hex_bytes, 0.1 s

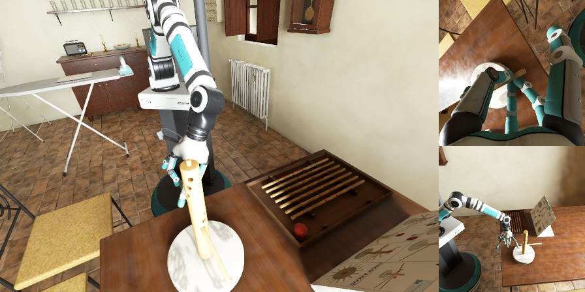R -141 423 464, -39 90 -20, 81 43 39, 5, tips 0 -11 146, 90 -29 145, 6 8 145, -6 8 146, -89 -29 145. Base. Camera 589, -4 55 84, 100 7 0

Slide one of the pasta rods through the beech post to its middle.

7CD7FE807800800800ED0800800800800800800800800800800800800800800800800800800
